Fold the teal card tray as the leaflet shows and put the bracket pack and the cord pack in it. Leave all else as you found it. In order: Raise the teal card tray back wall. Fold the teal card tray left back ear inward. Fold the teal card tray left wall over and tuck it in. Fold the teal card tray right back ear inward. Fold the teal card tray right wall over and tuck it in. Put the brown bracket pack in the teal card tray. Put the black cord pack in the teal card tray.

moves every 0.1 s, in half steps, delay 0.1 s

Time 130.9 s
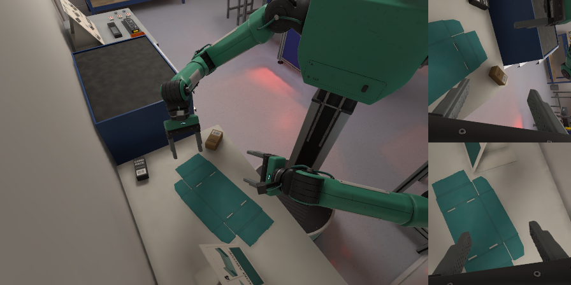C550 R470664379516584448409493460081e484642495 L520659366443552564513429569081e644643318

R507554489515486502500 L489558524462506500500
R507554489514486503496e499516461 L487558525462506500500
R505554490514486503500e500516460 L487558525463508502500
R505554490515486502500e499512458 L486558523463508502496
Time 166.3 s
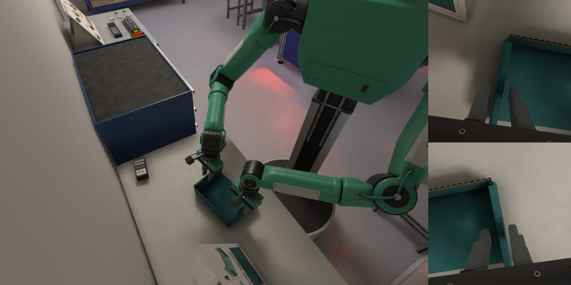C550 R485712389489599491434500575026e503661486 L519711352489599490433500574026e613644332

R503484498 L499486503
R503508498 L499508503
R503520498 L499520503
R504526500 L501528502
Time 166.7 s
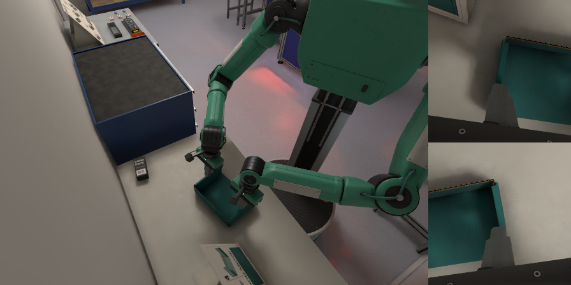C550 R486709388490599491434500575000e501660485 L518708352490599490433500574000e613642331

R503526501 L503528501
R501518502 L504522500
R501516502
hold
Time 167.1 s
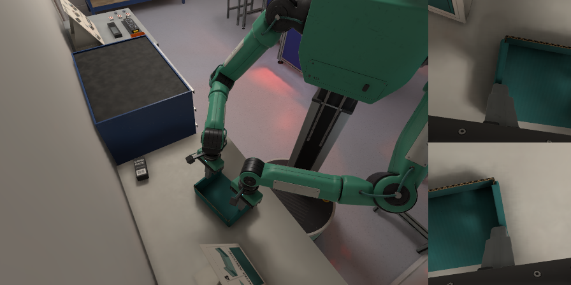C550 R486712388489599490434500575000e502661485 L518710352489599490433500574000e612643332

hold
hold
R501508502500500500510 L506514498
R503474508500500500506e498498508 L507484500
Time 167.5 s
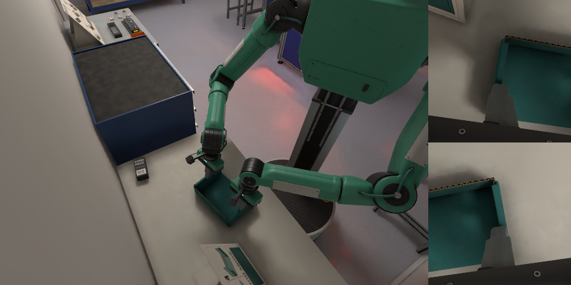C550 R486712388489599491433500575000e502661485 L518711352489599490433500574000e612643332

R504438521498496501515e490488521 L513452501500502500510
R507440552493490504500e489472564 L534436505500512507508
R516472585491484508521 L559448510499520513513
R519496601489482509500 L575468514498524515500
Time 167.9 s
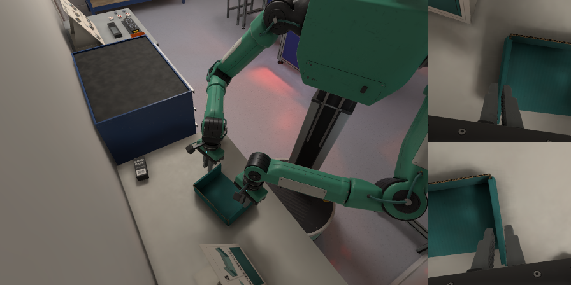C550 R486703395488598487430501571025e501658492 L522702353486599491437498578006e616641327

R518504602488482507513 L575482514498526515508
R515506599488482507500 L574490512498526515500
R514508597488480507513 L573490511498526515507
R516508596488480507500 L574488512498526515500
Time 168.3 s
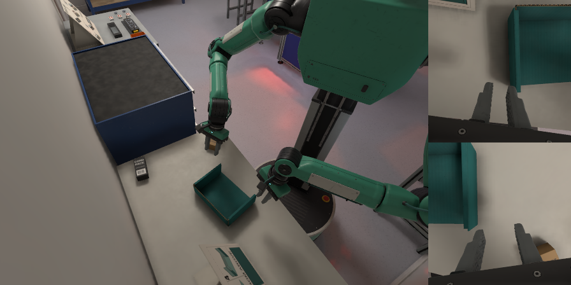C550 R490704417484596476421502561051e501643519 L538698356473596493454493588027e634641319

R517506598489482509513 L574488512500526514507
R517506598489482509500e529402583 L574490512500526514500e585480477
R517506594488480507513e562424579 L571490512498526515507
R518508595488482507500e596444577 L571488512498526515500
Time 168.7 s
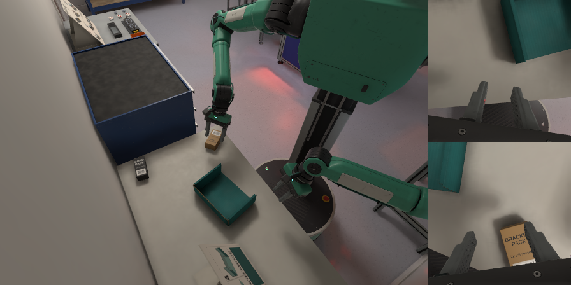C550 R493705438483592466412502548077e505620540 L553695358461592498473490596041e653639314

R515508595489484509500e605452568 L571488512499524513500
R510504565493488507500e569466542 L548492508498516508500
L518498503500506504500
R498500501
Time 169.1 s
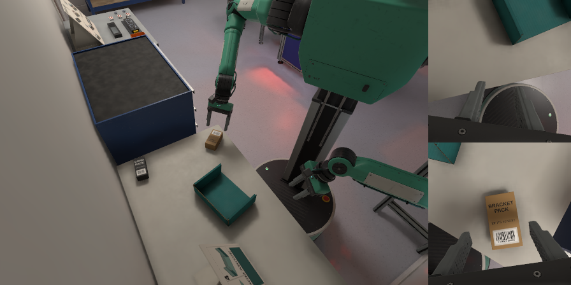C550 R495706454483589457408500538081e523609554 L565693360454589503488490599040e669634311

hold
hold
hold
R506498501 L505498504
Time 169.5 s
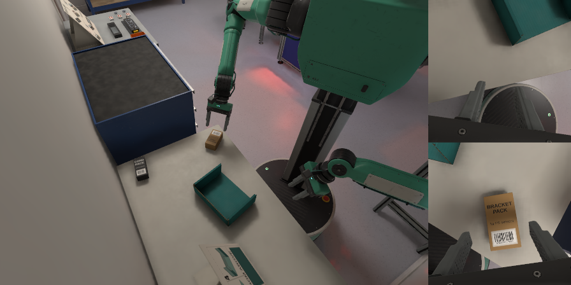C550 R495707454483589458408500539081e523609554 L565694360454589504488489599040e670634311

R506500501
hold
R503498501
L503498501
hold
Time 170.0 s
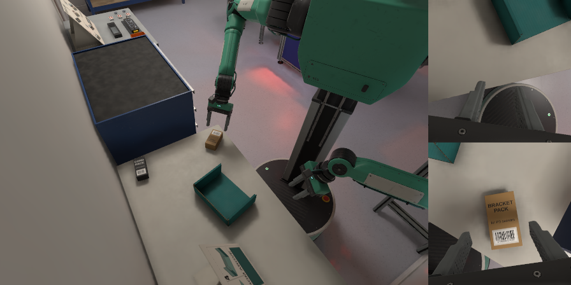C550 R495707454483589458408500539081e524609554 L565694360454589504487489599040e670634311

R500514496501502502500e513526494
R489546483e539574483
R486568474500502500500e556604469
R490568473e553598464
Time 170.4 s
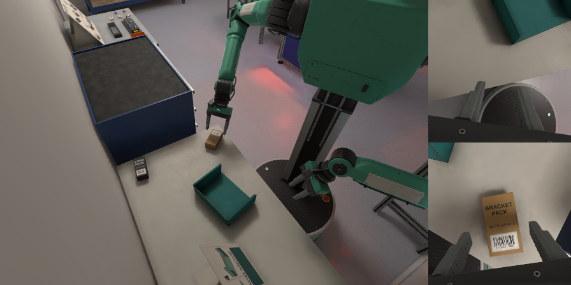C550 R493713452482589458408500540081e528616552 L565694360454589504487489599040e670634311

R495554482e530564472
R497532492
R499514498500500500468
R501506502
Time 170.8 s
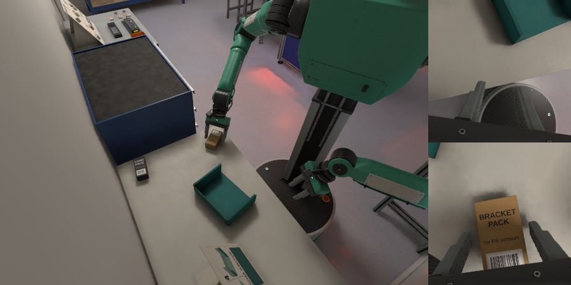C550 R492724448482589458408500540079e535631547 L565694360454589504487489599040e670634311

hold
hold
hold
hold
R503456501500500500490
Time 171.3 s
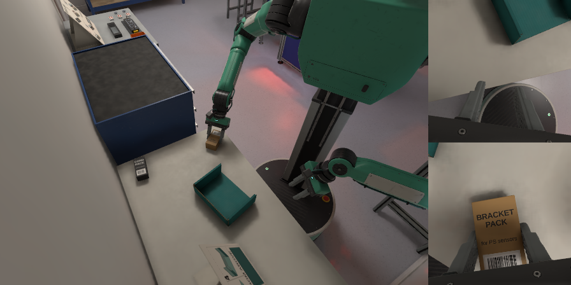C550 R492724448482589458408500540055e534631546 L565694360454589504487489599040e670634311

R502412499
R504394488500496500500e507470519
R506402475500490500500e509492506
R507430448501478502500
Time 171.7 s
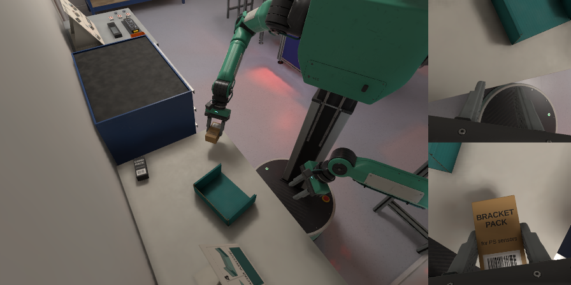C550 R492707447483589458408501538055e535625550 L565694360454589504487489599040e670634311

R510460423499468503500
R509484409498464501500
R509494409499464498500
R512496410499462498500
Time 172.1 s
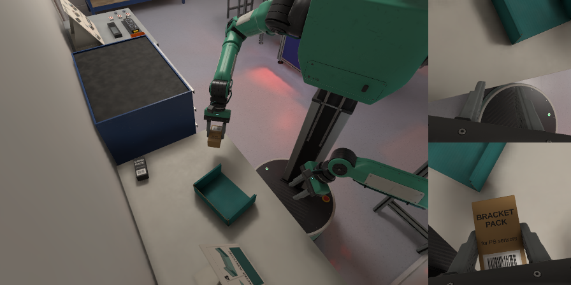C550 R494700430492589456401500516055e522629544 L565694360454589504487489599040e670634311

R512496410500462500500
R512498410500464500500
R510498408500464500500
R510496408499462498500
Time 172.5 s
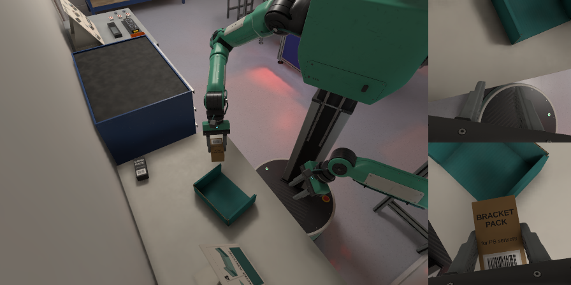C550 R496700410505589456401500489055e504636528 L565694360454589504487489599040e670634311

R510496408497462499500
R510498408498464501500
R510498408500464500500
R512500410500462500500
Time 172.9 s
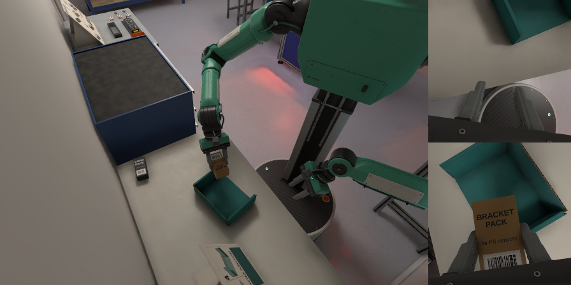C550 R497700390517589458407500462055e494645508 L565694360454589504487489599040e670634311

R512506410500462500500
R512514410498464501500e494536390
R510518415497466499500e500530396
R507512448499480498500
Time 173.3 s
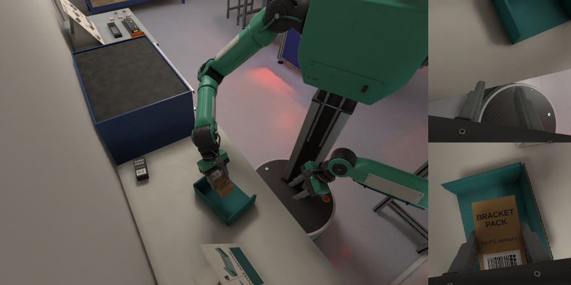C550 R500703370528589465421500438055e490652485 L565694360454589504487489599040e670634311

R502502485500494500500
R502498503
hold
hold
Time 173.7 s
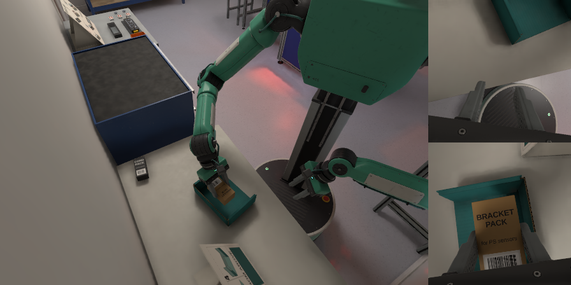C550 R500704366530589466425500434055e490654477 L565694360454589504487489599040e670634311

hold
R498498501
R498498501
R498498501
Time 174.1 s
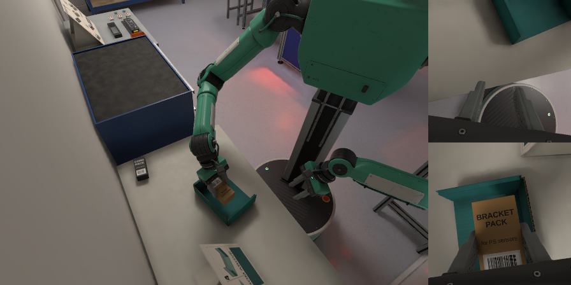C550 R500704366530589466425500434055e490654477 L565694360454589504487489599040e670634311

hold
hold
R503532501
R503566501
R503580501
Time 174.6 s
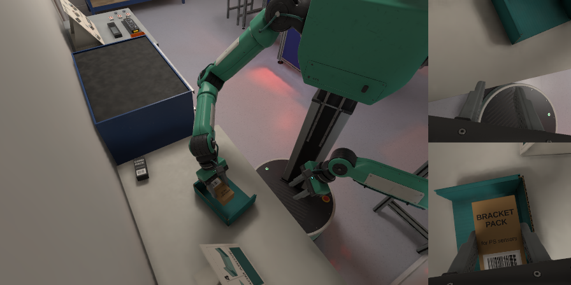C550 R499707366530589466425500434055e491655477 L565694360454589504487489599040e670634311

R501574502
R501552502
R501528502
R501510502
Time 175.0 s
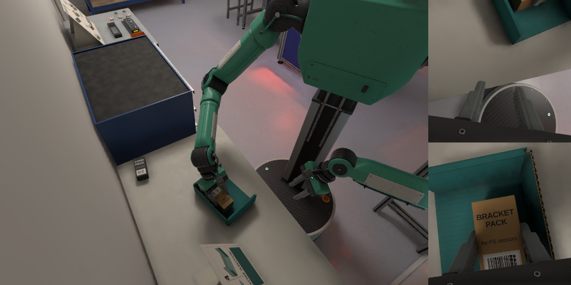C550 R500722366531589466425501434055e495658475 L565694360454589504487489599040e670634311

R501504502500500500510
R501504502500500500505
hold
hold
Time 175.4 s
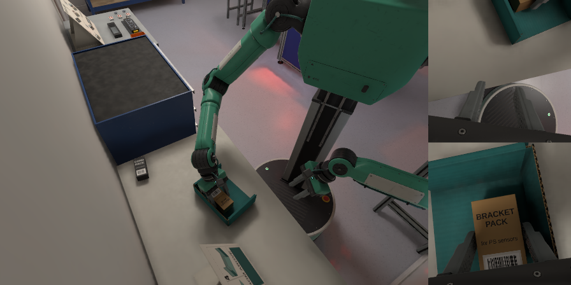C550 R500724366531589466425501434060e495658475 L565694360454589504487489599040e670634311

hold
hold
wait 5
R501454502e493494504
R499410503e480482510
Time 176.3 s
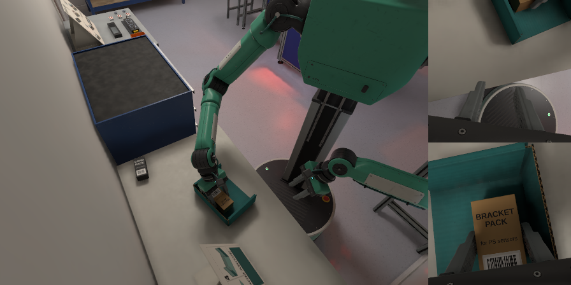C550 R500724366531589466425501434060e495658475 L565694360454589504487489599040e670634311

R491396508501502502500e470474512
R478410514501502502503e468472513
R449444528501506502500e471472521
R423480539503510501500e476472529
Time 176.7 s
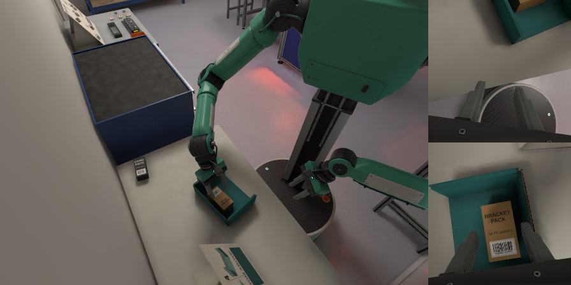C550 R497705367529589466424500434063e490653478 L565694360454589504487489599040e670634311

R410500548506512501500e479472530
R407504547504512502503
R408504546504510502500
R408504546504512502500
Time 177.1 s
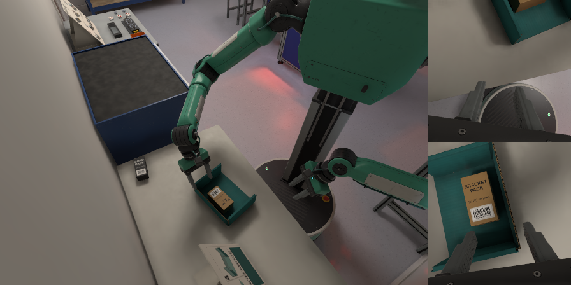C550 R478703376525591466419501441066e485647486 L565694360454589504487489599040e670634311

R408502546504512502500
R410504548504512502503
R408504546505512504500e489484509
R408504546505512504500e490486504
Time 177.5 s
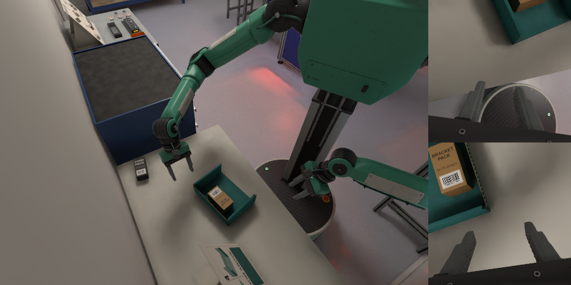C550 R458704386521592467415501448069e481641490 L565694360454589504487489599040e670634311

R408502546504512502500e488486500
R408502546504512502504
R408502546505512504500
R408502546505512504500
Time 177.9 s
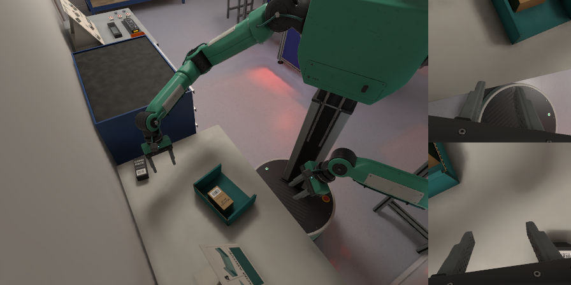C550 R438705396517593468410501456073e478638491 L565694360454589504487489599040e670634311

R411502547505512504500
R410502545505512504503
R408502546505512504500
R416502544504510502500
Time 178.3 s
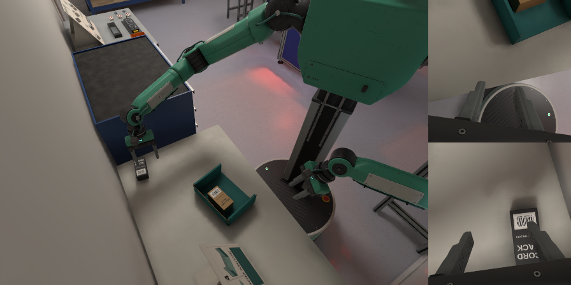C550 R418706406512594470407501464076e475634488 L565694360454589504487489599040e670634311

R449500528
R485496510501502502500
R503496501
hold
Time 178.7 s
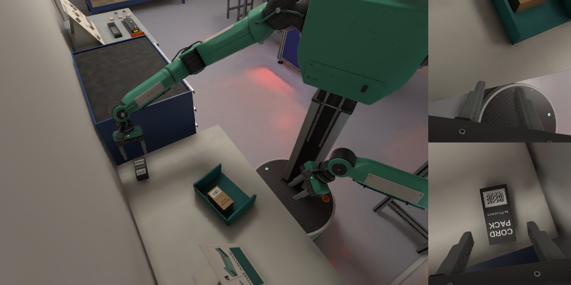C550 R406707412511595471405501468076e472632484 L565694360454589504487489599040e670634311

hold
hold
R502498499
hold
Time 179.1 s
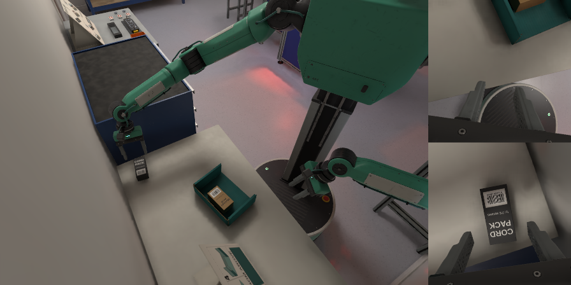C550 R406707412510595471405501469076e472632484 L565694360454589504487489599040e670634311

hold
hold
R510530486e509522473
R516564473e516536450
R517574468
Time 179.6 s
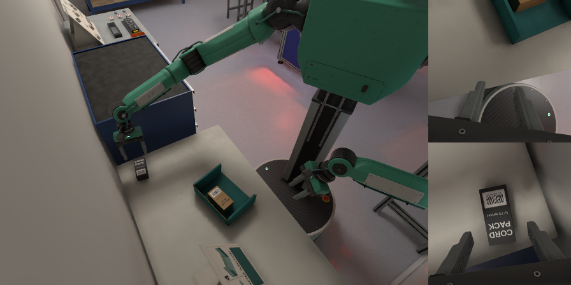C550 R406709411510595471405500469076e473634482 L565694361454589504487489599040e670634311

R510560475
R509540487
R505520497499500503468
R504506502
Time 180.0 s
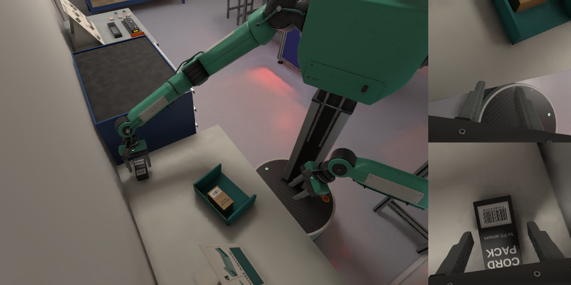C550 R409723406511595471405501469076e475639472 L565694360454589504487489599040e670634311

hold
R503498501
hold
hold
hold
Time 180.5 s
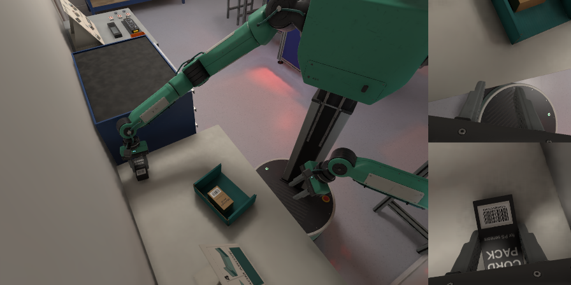C550 R409724406510595471405500468049e476640472 L565694360454589504487489599040e670634311

hold
R503454501500500500490
R504408500
R514388500
R535398495499496498500e492474548
